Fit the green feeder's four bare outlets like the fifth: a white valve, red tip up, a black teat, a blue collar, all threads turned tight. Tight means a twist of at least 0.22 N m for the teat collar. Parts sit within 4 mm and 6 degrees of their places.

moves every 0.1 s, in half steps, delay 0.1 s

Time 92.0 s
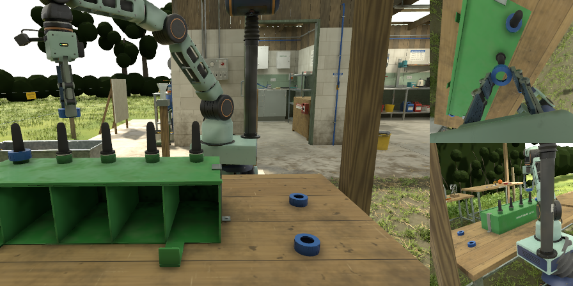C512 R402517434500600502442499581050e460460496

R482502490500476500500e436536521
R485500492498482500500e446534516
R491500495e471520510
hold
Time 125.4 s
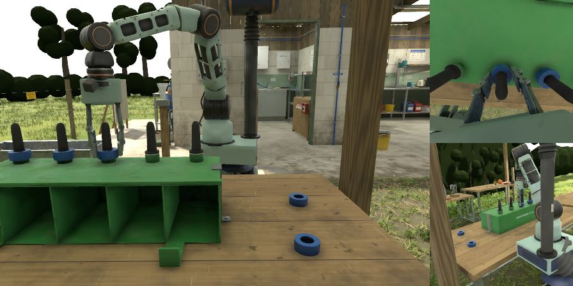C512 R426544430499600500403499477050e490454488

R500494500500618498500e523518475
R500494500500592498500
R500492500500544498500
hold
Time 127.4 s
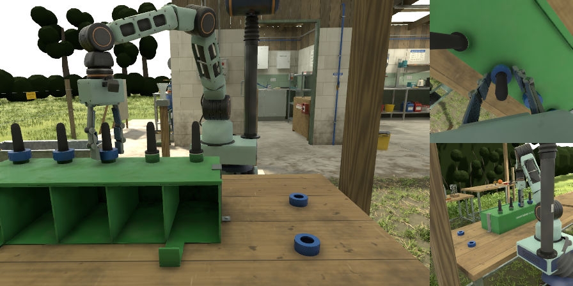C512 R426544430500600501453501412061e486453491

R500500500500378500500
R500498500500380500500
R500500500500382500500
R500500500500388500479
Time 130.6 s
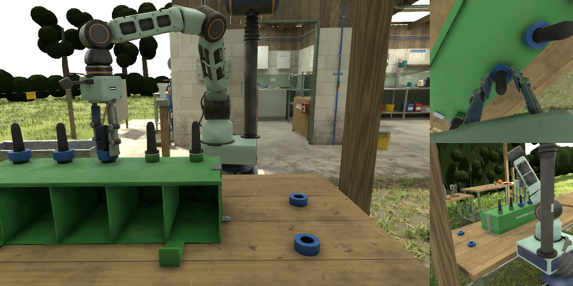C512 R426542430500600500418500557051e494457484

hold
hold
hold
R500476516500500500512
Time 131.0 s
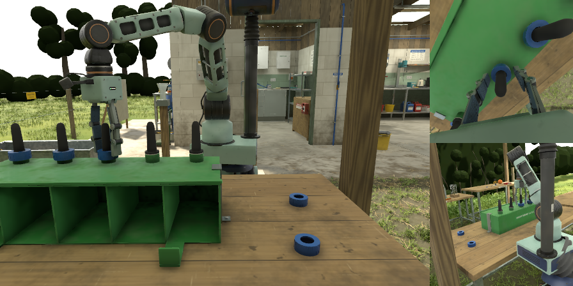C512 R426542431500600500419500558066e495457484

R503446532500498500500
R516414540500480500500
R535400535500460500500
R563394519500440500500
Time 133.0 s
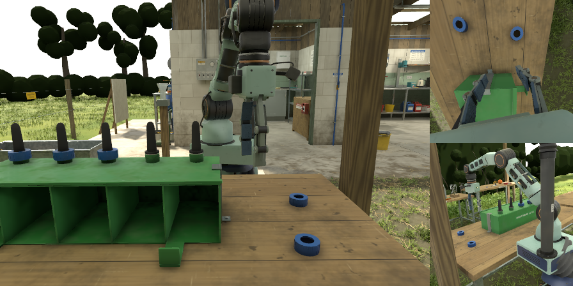C512 R521542396499600501527501404078e518459484

R579598446498420500500
R573594447498426500500
R570584454498432498500
R557562461498448498500
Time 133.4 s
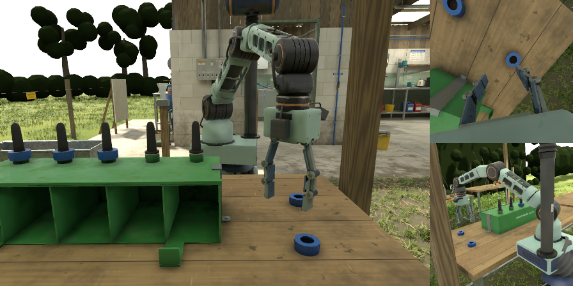C512 R538562384498600501575502434078e523474471

R542540472498466498500
R524520484498484498500
hold
hold
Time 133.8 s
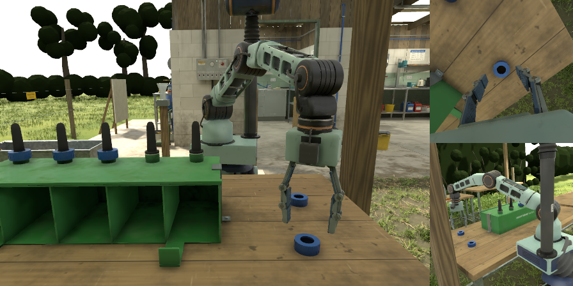C512 R546570380499600500588501452078e526486464

hold
R498522500
R500542500500500500486
R500550500
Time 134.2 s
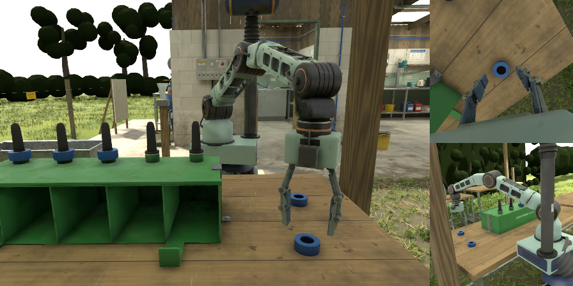C512 R546573380499600500587501451078e526486464

R500542500
R500530500
R500520500
R500508500
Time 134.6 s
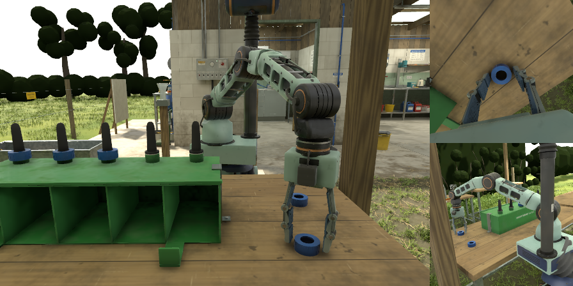C512 R546581380499600500587501452064e527489463

R500504500
hold
hold
hold
R500498500500500500476
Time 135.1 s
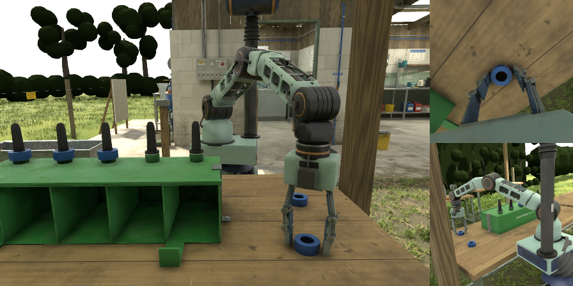C512 R546582380499600500587501452064e527489463

hold
hold
hold
hold
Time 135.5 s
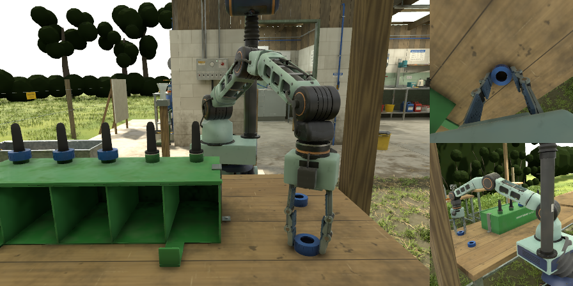C512 R546582380499600500587501452050e527489463

hold
R491490505500490500500
R476468514500470500500
R457440524500446500500e476440528
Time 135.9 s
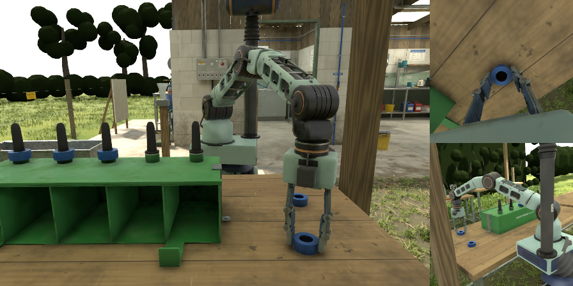C512 R544581380499600500590501457049e526488463

R442418533500426500500
R433406540502412500500
R427400541502406502500
R421400542502404502500
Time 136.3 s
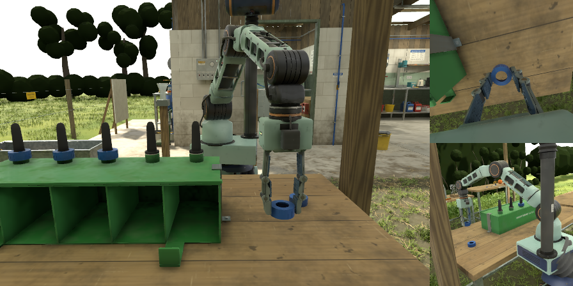C512 R532563388500600499599500513049e518472471

R417402544502402502500
R412408545502402502500
R408416546500404502500
R402420548502402500500
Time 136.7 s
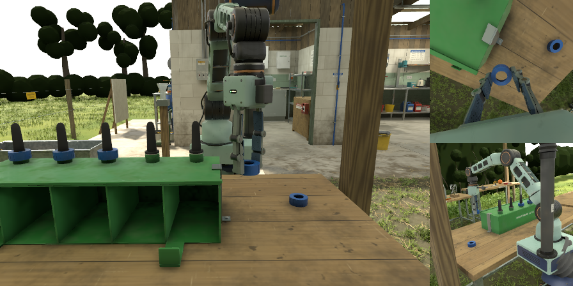C512 R514542397499600500566501575049e506459482

R398424551502400500500
R397436553502402502500
R391442556500402502500
R391452558500402502500
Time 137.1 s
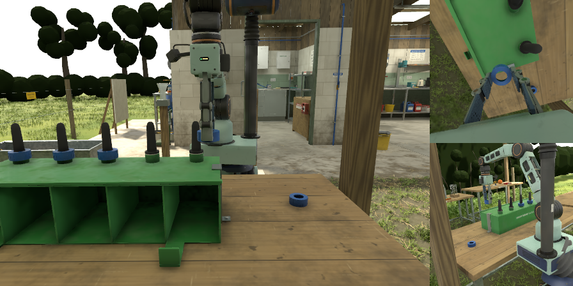C512 R494528407500600500508500600049e494450495

R389462560502402502500
R391472560502406502500
R398480561502410500500
R413486555500424500500
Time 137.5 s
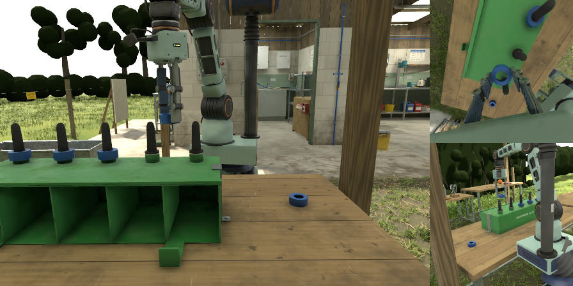C512 R467519422500600500434500575049e487445507

R438494543500442502500
R462500528500464502500
R486502512502484502500
R496500503
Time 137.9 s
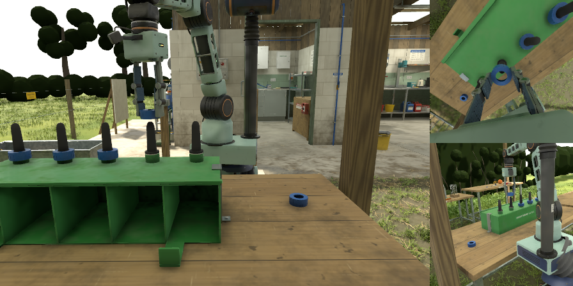C512 R456518430500600500411500546049e485443513

hold
hold
R500522500
R502544500
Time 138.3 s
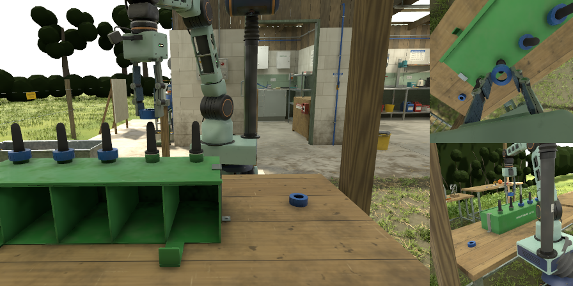C512 R456518430499600501411499545049e485443513

R502566500
R500574500
R500570500
R500556500
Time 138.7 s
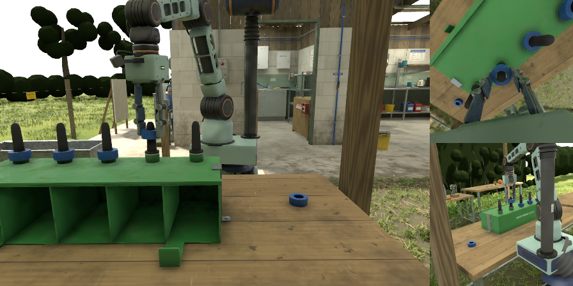C512 R456532430499600501411499545049e484444511

R500542502
R500530500
R500522500
R500516500
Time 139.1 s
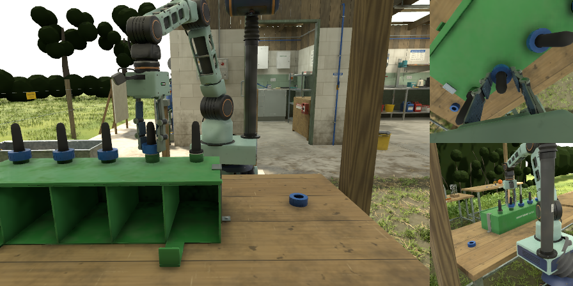C512 R456541430499600501411499545049e482445510

R500508500
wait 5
R500498502
hold
hold
R500502502
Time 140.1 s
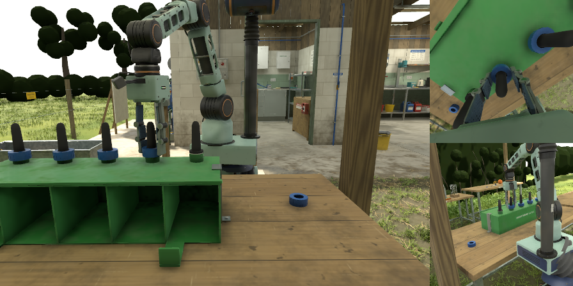C512 R456543430499600501411499545049e482445509

R500504502500508500500
R500506502500548500500
R500506502500592500500
R500506502500614500500
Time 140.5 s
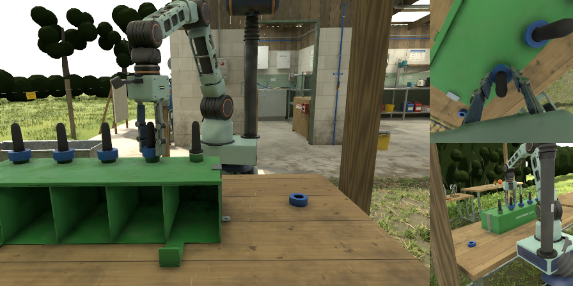C512 R456543430499600501424499565049e483445509

R500506502500620500500
R500506500500620500500
R500506500500620500500
R500506500500622500500
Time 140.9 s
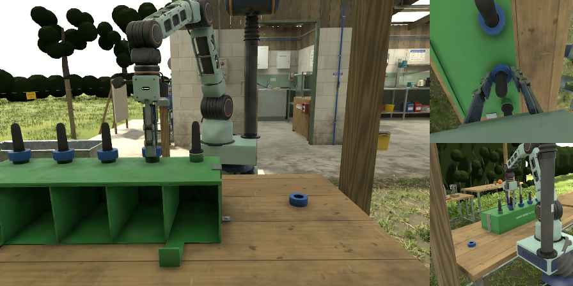C512 R456543430500600501502499600049e485445508

R500506500500618500500
R500506500500620500500
R500506500500622500500
R500506500500620500500
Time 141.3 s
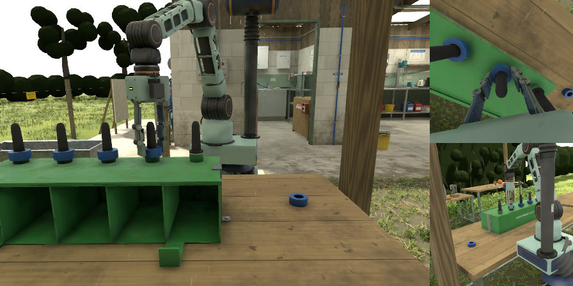C512 R456543430500600501578500562049e487445507

R500506500500618500500
R498506500500618500500
R498504500500620500500
R498504500500620500500
